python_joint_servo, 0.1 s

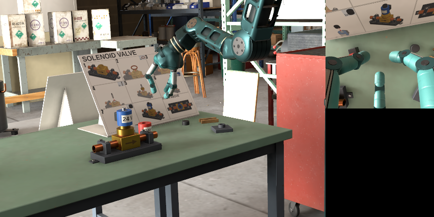R joints 25 16 89 41 -68 113, 565 -139 137, 33 -6 -94, -79 -57 -24, 38, tips 0 -27 153, 23 14 152, -24 14 152. Torso joints 845. Base. Camera -461 1349 444, 56 -81 -20, -83 -56 -5
arm.servo_j([0.436, 0.284, 1.561, 0.716, -1.185, 1.974])
arm.gripper.move(0.038)
arm.move_thumb(0.000, -0.027, 0.153)
arm.move_index(0.023, 0.014, 0.152)
arm.move_middle(-0.024, 0.014, 0.152)
torso.move(0.845)
base.move(0.000, 0.000, 0.000)

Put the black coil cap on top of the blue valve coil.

arm.servo_j([0.502, 0.374, 1.334, 0.669, -1.169, 2.005])
arm.move_index(0.024, 0.014, 0.153)
arm.move_middle(-0.024, 0.014, 0.153)
